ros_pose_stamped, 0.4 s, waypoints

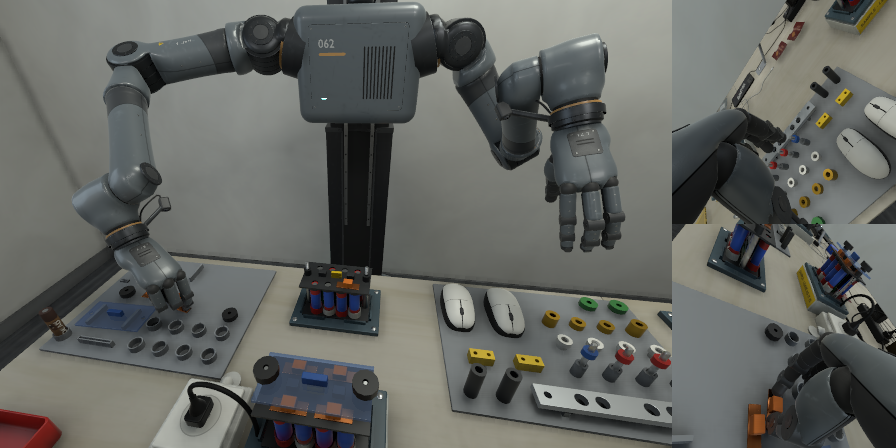R 509 -318 767, 0 -1 -100, 53 85 0, 8, tips 17 29 124, 25 63 125, 6 44 75, -13 40 66. L 438 346 946, -13 27 -96, -98 11 16, 96, tips 17 13 122, 29 -106 123, 6 -107 125, -18 -107 121. Base. Camera 885 38 1190, -85 -10 -52, -11 99 -2
right_pose: {position: {x: 0.5095, y: -0.3184, z: 0.7675}, orientation: {x: 0.275, y: 0.961, z: -0.003, w: 0.003}}
right_gripper: {position: 0.0079}
right_thumb: {thumb_x: 0.0167, thumb_y: 0.0287, thumb_z: 0.1237}
right_index: {index_x: 0.0249, index_y: 0.0626, index_z: 0.1252}
right_middle: {middle_x: 0.0056, middle_y: 0.0437, middle_z: 0.0747}
right_ring: {ring_x: -0.0131, ring_y: 0.0402, ring_z: 0.0662}
left_pose: {position: {x: 0.4375, y: 0.3462, z: 0.9455}, orientation: {x: -0.653, y: 0.742, z: 0.143, w: 0.041}}
left_gripper: {position: 0.0960}
left_thumb: {thumb_x: 0.0169, thumb_y: 0.0127, thumb_z: 0.1220}
left_index: {index_x: 0.0291, index_y: -0.1060, index_z: 0.1235}
left_middle: {middle_x: 0.0056, middle_y: -0.1069, middle_z: 0.1246}
left_ring: {ring_x: -0.0180, ring_y: -0.1070, ring_z: 0.1210}
base: {forward: 0.0000, left: 0.0000, turn_left: 0.000}

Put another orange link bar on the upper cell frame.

right_pose: {position: {x: 0.5088, y: -0.3184, z: 0.7658}, orientation: {x: 0.275, y: 0.962, z: 0.002, w: -0.002}}
right_gripper: {position: 0.0037}
right_thumb: {thumb_x: 0.0167, thumb_y: 0.0307, thumb_z: 0.1237}
right_index: {index_x: 0.0244, index_y: 0.0582, index_z: 0.1251}
right_middle: {middle_x: 0.0056, middle_y: 0.0437, middle_z: 0.0748}
right_ring: {ring_x: -0.0133, ring_y: 0.0404, ring_z: 0.0659}
base: {forward: 0.0000, left: 0.0000, turn_left: 0.001}
